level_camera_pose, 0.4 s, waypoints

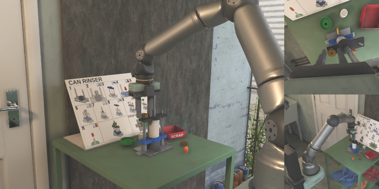R 10 297 1060, 0 100 0, 86 0 51, 36. Camera 450, 0 20 98, 100 -1 0
R503574515500600500586500551036

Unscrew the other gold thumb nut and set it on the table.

R503574515500600500594500466036
